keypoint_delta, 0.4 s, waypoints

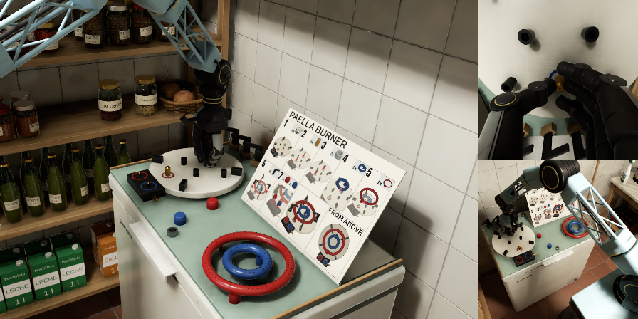R -54 699 1354, 0 100 1, -46 -1 89, 10, tips 0 -15 175, 30 6 174, 0 18 179, -30 7 174. Base. Camera 1623, 2 46 89, 100 -5 0

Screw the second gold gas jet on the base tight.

R497499501481500508523500491t500512495i500501501m500485494r500501501
